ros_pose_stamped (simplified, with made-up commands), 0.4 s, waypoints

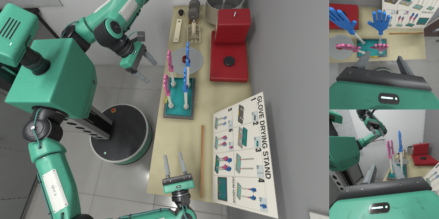R 600 -312 1061, -25 97 9, 97 25 0, 48. L 502 7 1180, 51 -12 -85, -24 -97 0, 81. Base. Camera 662 -399 1739, -15 39 -91, 99 7 -13
right_pose: {position: {x: 0.6003, y: -0.3125, z: 1.0610}, orientation: {x: -0.414, y: -0.534, z: -0.452, w: 0.582}}
right_gripper: {position: 0.0477}
left_pose: {position: {x: 0.5022, y: 0.0074, z: 1.1801}, orientation: {x: 0.955, y: -0.118, z: 0.269, w: 0.031}}
left_gripper: {position: 0.0809}
base: {forward: 0.0000, left: 0.0000, turn_left: 0.000}

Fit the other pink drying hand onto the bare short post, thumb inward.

right_pose: {position: {x: 0.6010, y: -0.3120, z: 1.0606}, orientation: {x: -0.415, y: -0.533, z: -0.452, w: 0.582}}
left_pose: {position: {x: 0.4771, y: 0.0068, z: 1.2198}, orientation: {x: 0.940, y: -0.195, z: 0.274, w: 0.050}}
